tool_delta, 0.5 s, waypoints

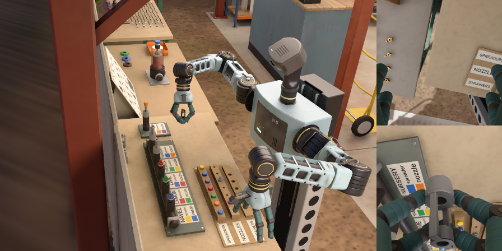R 26 1052 1690, 4 94 -33, 99 -1 10, 20, tips 20 -18 128, 19 18 130, -19 4 125, -19 -5 125. L 234 950 977, 0 100 0, -45 0 89, 112, tips 19 66 131, 19 -66 131, -19 -66 131, -19 66 131. Base. Camera 2076, 2 54 84, 100 -5 0

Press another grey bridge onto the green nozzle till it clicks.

R312422523510499526485t498537477i501448448m500463462r500538462 L500500500500500500500 B500500500
